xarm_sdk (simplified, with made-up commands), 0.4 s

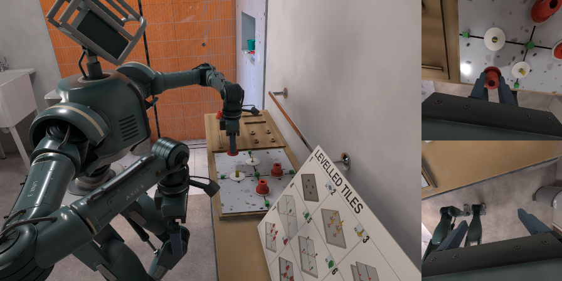R 319 -286 129, -1 0 -100, 16 -99 0, 110. L 404 179 99, 0 0 -100, 11 -99 0, 27. Base. Camera 494 -786 635, -16 87 -46, 99 15 -5
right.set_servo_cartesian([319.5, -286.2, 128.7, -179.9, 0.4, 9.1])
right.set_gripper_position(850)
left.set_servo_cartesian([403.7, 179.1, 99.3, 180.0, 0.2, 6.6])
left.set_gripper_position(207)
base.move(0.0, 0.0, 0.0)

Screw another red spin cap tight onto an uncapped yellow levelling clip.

right.set_servo_cartesian([319.5, -286.3, 128.5, -179.9, 0.4, 9.1])
left.set_servo_cartesian([421.7, 108.2, 97.3, 180.0, 0.1, 23.4])
left.set_gripper_position(132)
base.move(0.0, -0.1, 0.0)
